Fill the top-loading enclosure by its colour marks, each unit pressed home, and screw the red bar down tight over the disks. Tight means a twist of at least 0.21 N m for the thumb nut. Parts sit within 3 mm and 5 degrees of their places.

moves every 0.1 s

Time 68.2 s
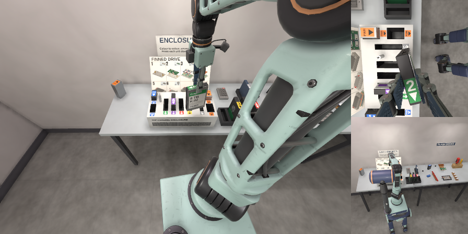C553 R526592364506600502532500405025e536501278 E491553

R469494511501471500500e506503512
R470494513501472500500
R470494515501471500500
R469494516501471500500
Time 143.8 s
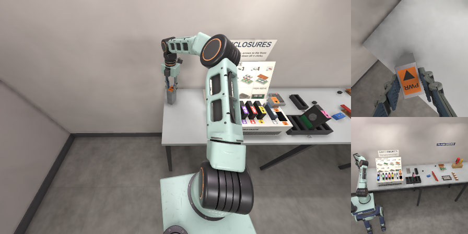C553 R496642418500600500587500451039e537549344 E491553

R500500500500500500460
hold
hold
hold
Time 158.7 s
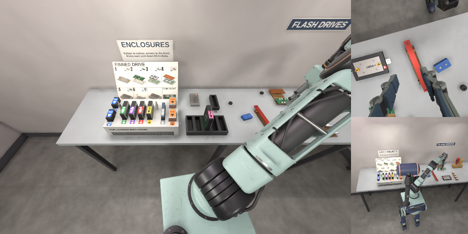C553 R656615362501600501400501499049e592534302 E491553

B499493500
B499495500
B499497500
hold
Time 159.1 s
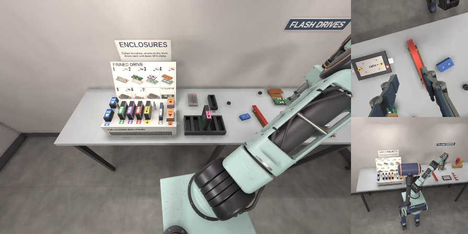C553 R656615362501600501400501499049e592534302 E491553

hold
hold
R496502501500498500500
R491508502500496500497
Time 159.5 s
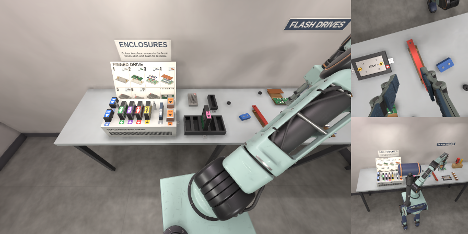C553 R656615362501600501400501498049e592533302 E491553

R485524503500494500500
R482540503499493501500
R483549503499493501500
R486551503500493501500
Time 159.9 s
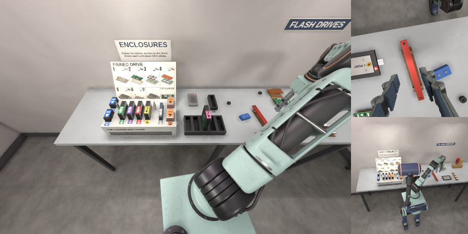C553 R649630363500600500401500488046e591534303 E491553

R490549502500496500500
R494545501
R497535501
R499523500
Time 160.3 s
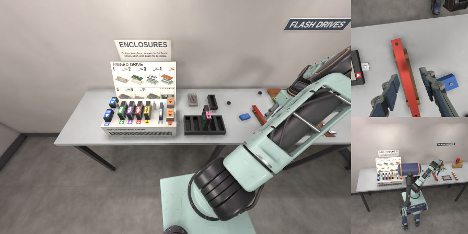C553 R646650364500600500401500485046e594539306 E491553

R500511499
hold
hold
hold
hold
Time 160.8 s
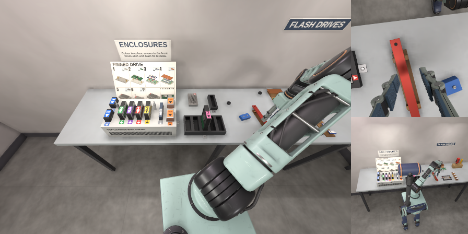C553 R646653364500600500401500485046e595540306 E491553

hold
R506506498500501500500
R511513497500502500500
R510518497
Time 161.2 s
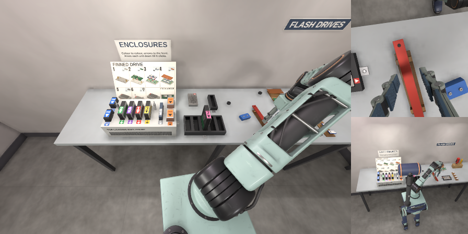C553 R649656363500600500401500486046e596543307 E491553

R505519499500501500500
R502517500
R501513500
R500507500
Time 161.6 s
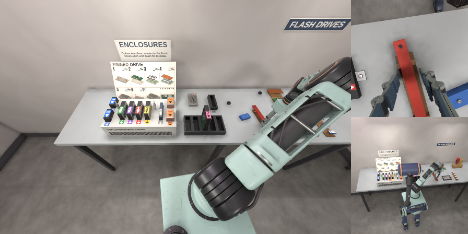C553 R650663363500600500401500487046e598547308 E491553

hold
hold
R500499500500500500460
R500500500500500500460
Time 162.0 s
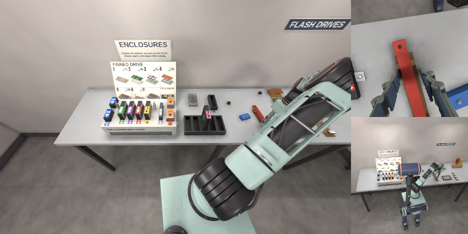C553 R650663363500600500401500487042e598548308 E491553

R500500500500500500460
R500500500500500500463
hold
hold
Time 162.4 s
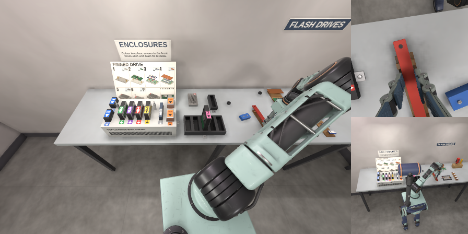C553 R650663363500600500401500487023e598548308 E491553

hold
hold
hold
hold
R500488500
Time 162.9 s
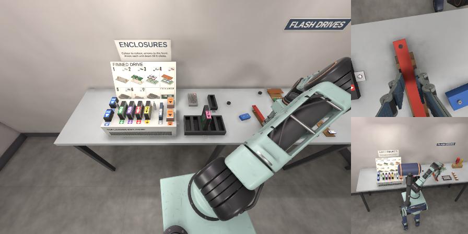C553 R650663363500600500401500487023e598548308 E491553

R500474500
R497460500
R493453500
R483452501500497500500
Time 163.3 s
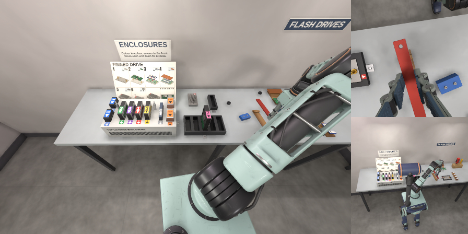C553 R648645363501600500401501487023e594539305 E491553

R471459502500494500500e481470488
R460469503500491500500
R453480502500489501500
R449488503499488501500
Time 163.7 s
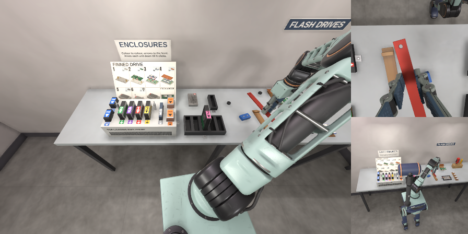C553 R629633364501600500404501472023e584525300 E491553

R447491504499488501500
R448492504500489501500
R449493503500489501500
R448493502500489501500
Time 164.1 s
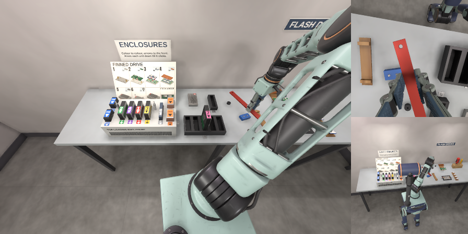C553 R606630365501600500410500456023e573517298 E491553

R448493503500489500500
R448492503500488500500
R447492503500488501500
R447493504500489501500
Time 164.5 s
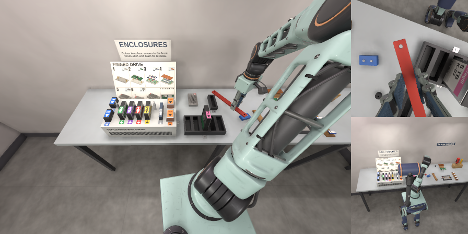C553 R583627367501600500420501441023e562511295 E491553

R448493503499489501500
R448493503499489501500
R449493503500489501500e487495496
R448493503500489501500
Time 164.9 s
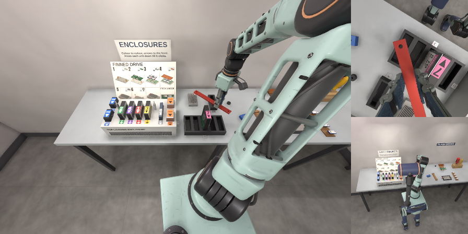C553 R559624368501600500431500428023e554507294 E491553

R449493503500489500500
R449492504500489500500
R448492503500489501500
R447493503500488501500
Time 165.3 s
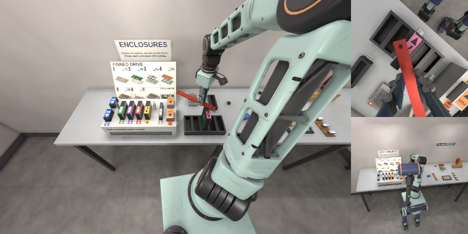C553 R536620369501600499444500417023e548506294 E491553

R448493504500489501500
R447493504500489501500
R448493503500489501500
R449493503501489501500
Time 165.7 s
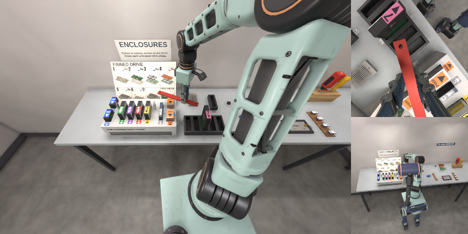C553 R513617371501600499460500409023e542507298 E491553

R449493504501489501500
R448493504500488500500
R447493504500488500500e490509520
R447493503500489501500
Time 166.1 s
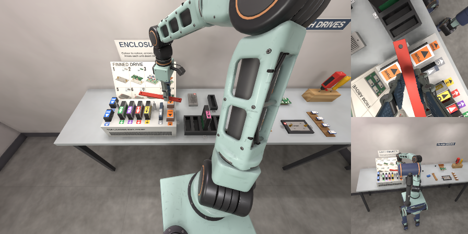C553 R490614372502600500476500403023e537510306 E491553

R448493503500489501500
R447494504501488501500
R448497504501488501500
R452505503500489501500
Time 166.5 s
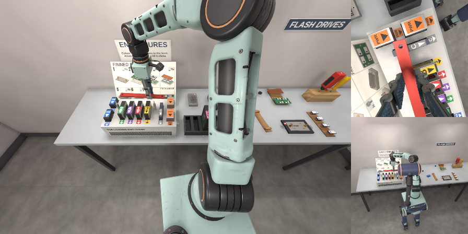C553 R467613373501600500494500400023e528516315 E491553

R458513503500491501500
R473518502
R489517500501499501500
R498510500
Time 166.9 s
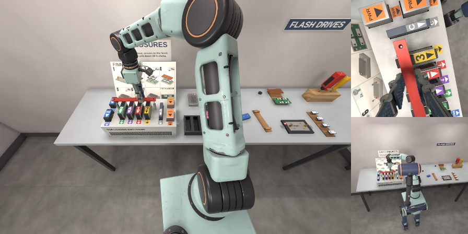C553 R457620374501600500500500400023e521522322 E491553

hold
hold
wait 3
R500501500
R499503500
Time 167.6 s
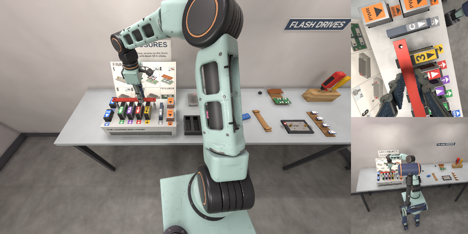C553 R457620374501600501500501400023e521522322 E491553

R498505500499499500500
R499505500
R500505500
R500505500
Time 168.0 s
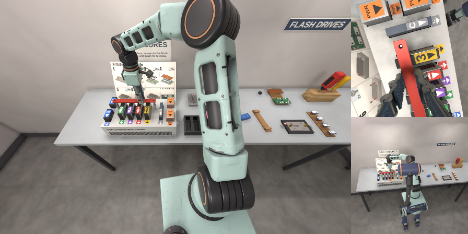C553 R456622374501600500501500400023e521523323 E491553

R500505500
R500505500
R500505500
R500505500
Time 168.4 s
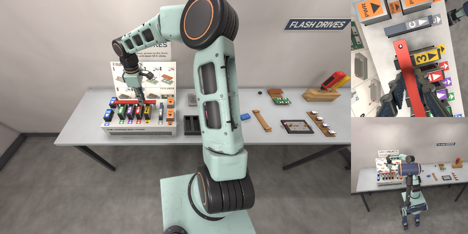C553 R456625374501600500501500400023e520524324 E491553

R500505500
R501504500
R501504500
hold
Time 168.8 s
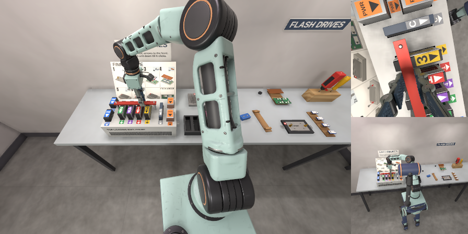C553 R456627374501600500501500400023e520525324 E491553

hold
hold
R499500500500500500510
hold
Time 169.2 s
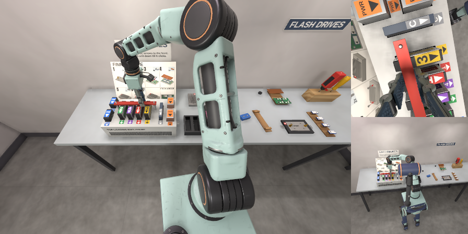C553 R456627374501600500501500400028e520525324 E491553

hold
hold
hold
R501492500
R501481500
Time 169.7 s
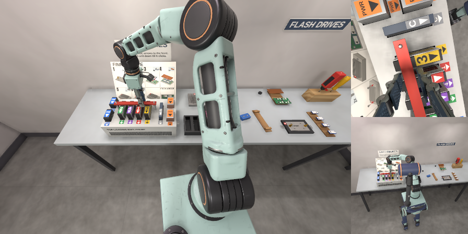C553 R456626374501600500501500400033e520524324 E491553

R509471502500499500500
R520468505500497500500e516489490
R532480508500495500500e523491492
R543498511500494500503
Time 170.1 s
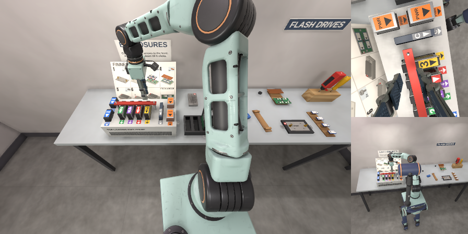C553 R465614376501600500505500400033e527520320 E491553

R547510513500493500500
R548514512499492500503
R548514512499492500500
R548515512500493500500
